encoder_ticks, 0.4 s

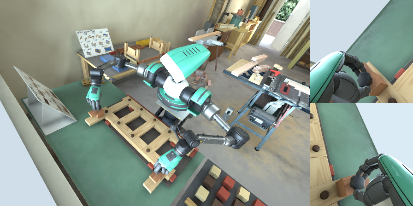R joints 111 73 -86 103 103 -65 -14, 545 -273 136, 0 -1 -100, 72 69 -1, 28, tips 13 25 124, 24 70 125, 6 67 125, -9 40 61, -21 40 55. L joints 98 74 -71 110 81 -70 20, 553 290 137, 0 2 -100, -96 29 1, 29, tips 15 -25 124, 24 -69 125, 6 -69 125, -10 -40 60, -21 -39 55. Torso joints 163. Base. Camera 914 402 849, -64 -42 -65, -65 74 16
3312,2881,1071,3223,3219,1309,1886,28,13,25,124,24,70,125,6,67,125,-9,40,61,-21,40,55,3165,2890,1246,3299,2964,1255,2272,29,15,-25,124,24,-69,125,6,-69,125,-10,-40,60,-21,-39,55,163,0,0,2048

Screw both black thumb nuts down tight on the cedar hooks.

3388,2854,1006,3379,2840,1172,2673,14,18,34,122,23,64,125,6,63,124,-9,41,57,-21,41,53,3166,2802,1255,3050,3339,1153,1525,15,15,-37,121,23,-63,124,6,-62,123,-10,-41,58,-21,-40,52,161,0,0,2048
